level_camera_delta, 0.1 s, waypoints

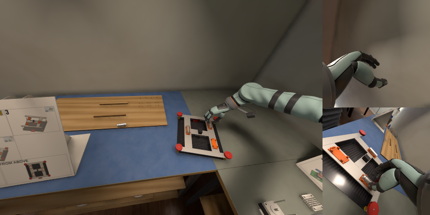R 282 416 373, 1 100 -1, -99 1 11, 19, tips 12 24 104, 20 55 105, 5 55 106. L -476 31 284, -38 57 73, 27 82 -51, 43, tips 13 -11 104, 20 -67 106, 5 -67 105. Base. Head -12 30. Camera 483, 3 66 75, 100 -4 0

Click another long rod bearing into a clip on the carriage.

R500502500501500500482t501509501i500490501m500489500 L500500500501500500501t500500500m500501500 B500500501 E498499
